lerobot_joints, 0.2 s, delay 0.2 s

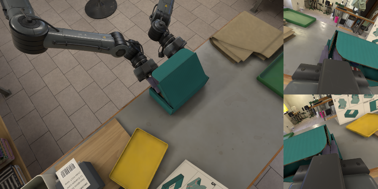R joints 88 16 -119 88 -20 -71 144, 693 -59 94, 96 -9 -26, -12 -99 -11, 6. L joints 67 33 -100 92 31 -63 79, 693 130 93, 96 8 -25, 10 -99 10, 19. Torso joints 272. Base. Camera 901 -282 722, -35 22 -91, 65 76 -6
{"right_j1.pos": 87.9, "right_j2.pos": 16.1, "right_j3.pos": -118.8, "right_j4.pos": 87.5, "right_j5.pos": -19.7, "right_j6.pos": -70.7, "right_j7.pos": 143.7, "right_grip.pos": 6, "left_j1.pos": 66.5, "left_j2.pos": 32.6, "left_j3.pos": -100.3, "left_j4.pos": 92.5, "left_j5.pos": 30.7, "left_j6.pos": -62.8, "left_j7.pos": 79.1, "left_grip.pos": 20, "t1.pos": 272.0, "forward.pos": 0.0, "left.pos": 0.0, "turn_left.pos": 0.0}

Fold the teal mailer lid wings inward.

{"right_j1.pos": 87.8, "right_j2.pos": 16.1, "right_j3.pos": -118.8, "right_j4.pos": 87.4, "right_j5.pos": -19.7, "right_j6.pos": -70.8, "right_j7.pos": 143.7, "right_grip.pos": 0, "left_j1.pos": 66.6, "left_j2.pos": 33.3, "left_j3.pos": -100.3, "left_j4.pos": 93.6, "left_j5.pos": 30.8, "left_j6.pos": -63.2, "left_j7.pos": 78.9, "left_grip.pos": 25, "t1.pos": 272.0, "forward.pos": -0.1, "left.pos": 0.0, "turn_left.pos": 0.0}
